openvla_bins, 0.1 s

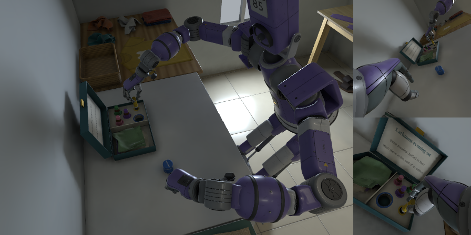R -209 -93 1319, 4 70 71, -96 22 -16, 9, tips 15 34 124, 25 56 126, 6 61 125, -10 43 56. L 5 230 865, -15 55 82, 76 60 -26, 13, tips 15 -27 124, 15 -67 126, 6 -44 74, -10 -40 66. Base. Camera 971, -5 -69 -72

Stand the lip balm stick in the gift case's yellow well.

128 129 129 126 128 128 0 128 128 128 128 128 128 128 128 128 128 128 128 128 128 128 128 128 128 36 128 128 128 128 128 128 128 128 128 128 128 128 128 128 128
